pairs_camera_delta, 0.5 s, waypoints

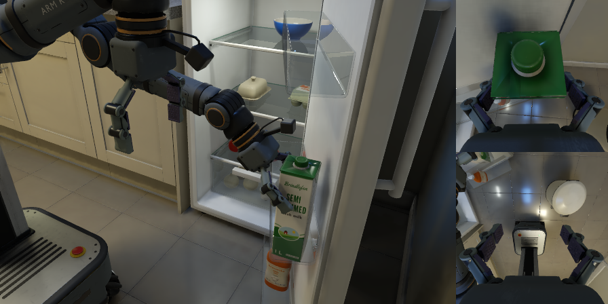R -113 -26 530, -2 87 49, -48 43 -77, 106. L 141 88 730, 65 76 10, -40 45 -80, 106. Camera 1084, 2 -87 -49

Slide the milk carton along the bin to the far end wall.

R: position x=+0 y=+0 z=+1 rotation rx=+0.0 ry=+0.0 rz=-0.1 | L: position x=-6 y=-6 z=-1 rotation rx=+0.0 ry=+0.0 rz=+0.2
